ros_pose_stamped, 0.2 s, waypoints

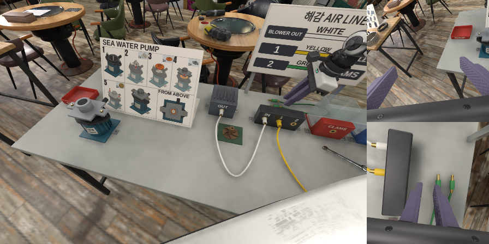R 473 -573 90, 25 10 -96, 82 -54 16, 22. L 362 470 366, 86 11 -51, -4 -96 -27, 128. Base. Head -17 50. Camera 144 -22 521, 61 -18 -77, -29 -96 0
right_pose: {position: {x: 0.4733, y: -0.5728, z: 0.0902}, orientation: {x: 0.867, y: 0.478, z: 0.137, w: 0.017}}
right_gripper: {position: 0.0225}
left_pose: {position: {x: 0.3616, y: 0.4698, z: 0.3661}, orientation: {x: -0.864, y: 0.085, z: -0.484, w: 0.111}}
left_gripper: {position: 0.1280}
base: {forward: 0.0000, left: 0.0000, turn_left: 0.000}
head: {pan: -0.292, tilt: 0.880}

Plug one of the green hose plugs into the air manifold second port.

right_pose: {position: {x: 0.4962, y: -0.5892, z: 0.0710}, orientation: {x: 0.835, y: 0.535, z: 0.119, w: 0.046}}
left_pose: {position: {x: 0.3615, y: 0.4699, z: 0.3661}, orientation: {x: -0.864, y: 0.085, z: -0.484, w: 0.111}}
